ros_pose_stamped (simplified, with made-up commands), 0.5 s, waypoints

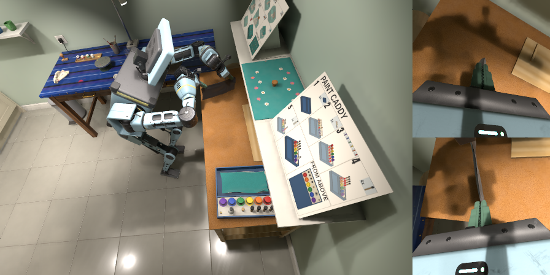R 432 157 148, 56 30 -77, 47 -88 0, 2. L 604 247 147, 50 26 -83, 47 -88 0, 2. Base. Camera 721 -844 1127, -18 51 -84, 98 16 -12
right_pose: {position: {x: 0.4316, y: 0.1567, z: 0.1485}, orientation: {x: -0.912, y: -0.229, z: -0.329, w: 0.081}}
right_gripper: {position: 0.0021}
left_pose: {position: {x: 0.6037, y: 0.2472, z: 0.1474}, orientation: {x: -0.927, y: -0.231, z: -0.285, w: 0.071}}
left_gripper: {position: 0.0022}
base: {forward: 0.0000, left: 0.0000, turn_left: 0.000}

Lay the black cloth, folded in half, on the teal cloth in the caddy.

right_pose: {position: {x: 0.4319, y: 0.1564, z: 0.1483}, orientation: {x: -0.913, y: -0.229, z: -0.329, w: 0.081}}
right_gripper: {position: 0.0003}
left_pose: {position: {x: 0.6042, y: 0.2471, z: 0.1471}, orientation: {x: -0.927, y: -0.231, z: -0.286, w: 0.071}}
left_gripper: {position: 0.0002}
base: {forward: 0.0391, left: -0.0839, turn_left: -0.089}
